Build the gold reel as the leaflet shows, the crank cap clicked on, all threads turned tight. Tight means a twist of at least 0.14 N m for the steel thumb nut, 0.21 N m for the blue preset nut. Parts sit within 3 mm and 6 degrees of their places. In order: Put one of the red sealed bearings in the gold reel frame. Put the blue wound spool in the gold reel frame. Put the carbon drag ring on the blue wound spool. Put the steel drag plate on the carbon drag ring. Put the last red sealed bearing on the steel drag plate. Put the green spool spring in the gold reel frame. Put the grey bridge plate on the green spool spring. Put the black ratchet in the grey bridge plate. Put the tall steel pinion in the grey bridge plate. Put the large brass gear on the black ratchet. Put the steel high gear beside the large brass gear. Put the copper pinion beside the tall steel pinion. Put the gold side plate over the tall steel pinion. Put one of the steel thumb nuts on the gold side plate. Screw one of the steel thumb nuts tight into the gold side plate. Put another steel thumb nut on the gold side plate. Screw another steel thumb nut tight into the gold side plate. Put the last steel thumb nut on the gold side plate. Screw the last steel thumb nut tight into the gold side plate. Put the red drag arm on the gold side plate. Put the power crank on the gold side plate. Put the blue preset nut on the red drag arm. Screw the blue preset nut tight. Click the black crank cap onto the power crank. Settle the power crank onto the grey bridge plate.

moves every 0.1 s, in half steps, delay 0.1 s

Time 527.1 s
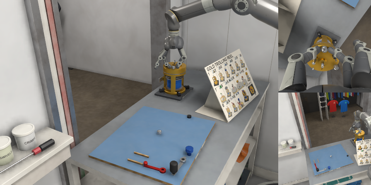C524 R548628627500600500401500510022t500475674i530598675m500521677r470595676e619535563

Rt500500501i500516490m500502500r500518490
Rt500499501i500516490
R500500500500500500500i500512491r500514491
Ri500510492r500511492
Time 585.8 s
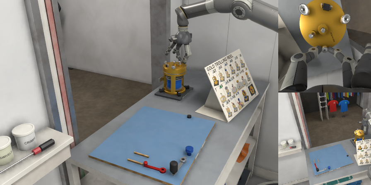C524 R564627652500600500451500587017t500479676i530624658m500520678r470623658e622542573

R500500500500506500500t500509497i500492506m500486495r500492506
R500500500500528500500i500492506r500492506
R500500500500552500500i500492506r500492506
R501500502500578500500i500492505r500492505
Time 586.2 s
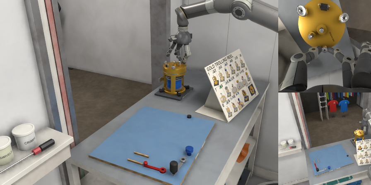C524 R564627652500600500459500591016t500479676i530614666m500519678r470614666e622542573

R501500502500596500500i500493504r500492505
R500500500500600500500i500495503r500493504
R500500500500602500500i500494504r500493504e483516487
R501500502500604500500
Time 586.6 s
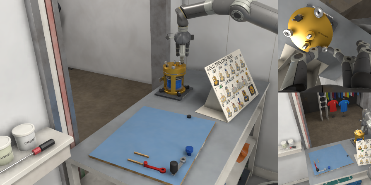C524 R564627652500600500525500597016t500479676i530605671m500519678r470605672e619544571

R500500500500606500500i500497502r500495502
R500500500500606500500i500500499
R500500500500606500500r500497501
R500500500500604500500i500499500r500497501
